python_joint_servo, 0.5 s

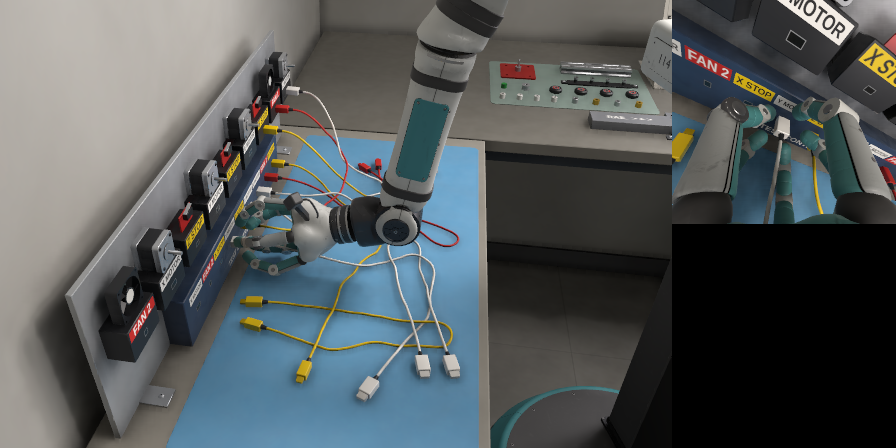R joints 7 81 88 11 -64 113, 756 -132 59, 92 -29 -27, -39 -83 -40, 42, tips 0 -29 147, 28 -10 147, 17 23 147, -17 24 147, -27 -9 146. Torso joints 896. Camera 723 708 688, -10 -80 -59, -99 14 -1
arm.servo_j([0.125, 1.410, 1.544, 0.200, -1.111, 1.964])
arm.gripper.move(0.042)
arm.move_thumb(0.000, -0.029, 0.147)
arm.move_index(0.028, -0.010, 0.147)
arm.move_middle(0.017, 0.023, 0.147)
arm.move_ring(-0.017, 0.024, 0.147)
arm.move_little(-0.027, -0.009, 0.146)
torso.move(0.896)

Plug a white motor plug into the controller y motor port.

arm.servo_j([0.115, 1.437, 1.544, 0.212, -1.173, 1.863])
arm.gripper.move(0.028)
arm.move_thumb(0.000, -0.021, 0.146)
arm.move_index(0.020, -0.006, 0.145)
arm.move_middle(0.012, 0.016, 0.145)
arm.move_ring(-0.012, 0.016, 0.145)
arm.move_little(-0.020, -0.006, 0.145)
